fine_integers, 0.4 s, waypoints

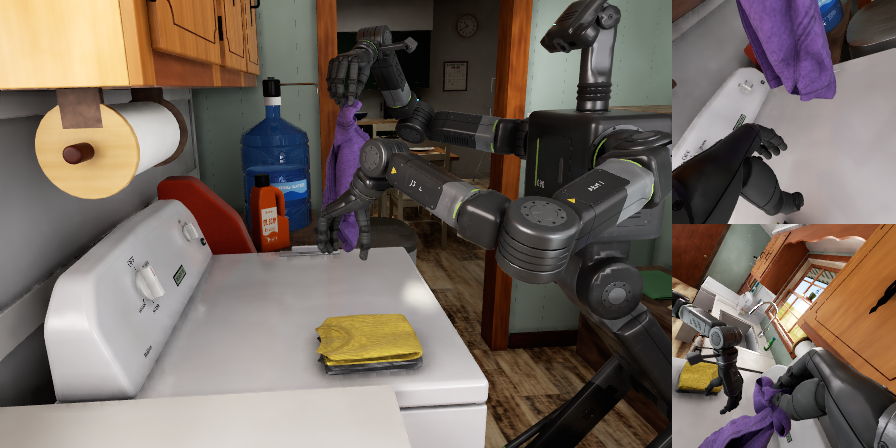R 505 -72 1324, 21 36 -91, 45 79 42, 0, tips 16 39 125, 22 52 126, 3 50 125, -12 47 121, -27 49 110. L 526 84 1034, 0 0 -100, -71 71 0, 64, tips 15 -7 125, 21 -86 126, 4 -87 125, -12 -87 122, -26 -83 111. Base. Camera 593 1048 1353, -4 -96 -26, -100 5 -2
50481,-7203,132407,7648,28616,6306,0,1644,3852,12455,2223,5238,12629,312,4973,12459,-1232,4680,12128,-2729,4861,10951,52570,8368,103361,-12043,28993,-2,6421,1508,-730,12469,2096,-8639,12572,411,-8662,12536,-1240,-8708,12162,-2590,-8271,11082,0,0,0

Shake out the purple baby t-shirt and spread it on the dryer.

50480,-7195,132421,7640,28614,6302,48,2033,7470,10525,1857,3027,11587,469,4078,11961,-1231,4668,12124,-2721,4857,10951,52579,8413,103281,-12227,28911,-4,6434,1522,-698,12469,2093,-8659,12572,407,-8643,12534,-1243,-8689,12161,-2756,-8721,10926,-8,11,1
